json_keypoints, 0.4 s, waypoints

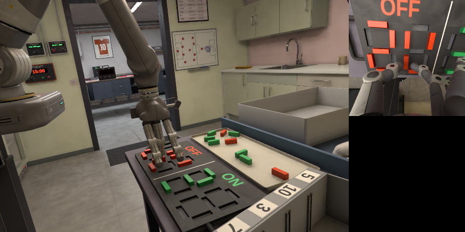R 464 -81 57, 1 -4 -100, 16 -99 4, 18, tips 0 -22 176, 30 120 161, 0 20 178, -30 118 163. Camera 398 -765 337, 19 95 -24, 97 -22 -11
{"arm": {"points": [463.1, -76.7, 177.3, 460.7, -62.5, 56.6, 466.8, -100.3, 58.1], "thumb": [0.0, -21.9, 176.2], "index": [30.3, 120.3, 160.9], "middle": [0.0, 19.8, 178.3], "ring": [-30.3, 117.8, 163.0]}}

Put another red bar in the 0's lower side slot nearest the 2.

{"arm": {"points": [462.7, -77.7, 177.4, 467.8, -62.2, 56.8, 459.0, -101.0, 58.1], "thumb": [0.0, -22.9, 176.2], "index": [30.3, 123.9, 157.5], "middle": [0.0, 20.8, 178.3], "ring": [-30.3, 124.5, 157.0]}}
